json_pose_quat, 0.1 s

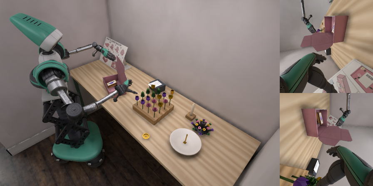R 568 -259 180, 81 10 -58, -9 100 5, 96, tips 15 -12 123, 21 106 124, 4 107 125, -13 107 121, -28 104 102. L 558 336 178, 82 -6 -57, 5 100 -4, 96, tips 15 12 123, 22 -106 124, 4 -106 126, -13 -107 122, -28 -104 102. Base. Camera 212 -1274 1026, 29 71 -64, 92 -38 -1
{"right": {"position": [0.568, -0.259, 0.180], "rotation": [0.459, -0.027, 0.887, 0.041], "gripper": 0.096, "thumb": [0.015, -0.012, 0.123], "index": [0.021, 0.106, 0.124], "middle": [0.004, 0.107, 0.125], "ring": [-0.013, 0.107, 0.121], "little": [-0.028, 0.104, 0.102]}, "left": {"position": [0.558, 0.336, 0.178], "rotation": [0.462, 0.015, 0.886, -0.028], "gripper": 0.096, "thumb": [0.015, 0.012, 0.123], "index": [0.022, -0.106, 0.124], "middle": [0.004, -0.106, 0.126], "ring": [-0.013, -0.107, 0.122], "little": [-0.028, -0.104, 0.102]}, "base": [0.000, 0.000, 0.000]}

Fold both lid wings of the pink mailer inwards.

{"right": {"position": [0.569, -0.255, 0.179], "index": [0.021, 0.105, 0.124], "middle": [0.004, 0.106, 0.125], "little": [-0.028, 0.104, 0.103]}, "left": {"position": [0.560, 0.331, 0.178], "index": [0.021, -0.105, 0.125], "ring": [-0.013, -0.106, 0.122], "little": [-0.028, -0.104, 0.103]}}
